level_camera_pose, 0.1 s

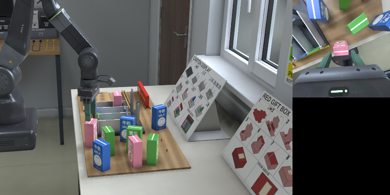R -204 631 1485, 0 100 0, -15 1 -99, 63. Base. Camera 1575, 1 35 94, 100 -2 0
R449658621500600500485501401063 B500500500

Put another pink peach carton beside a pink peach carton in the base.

R449663621500600500486501401063
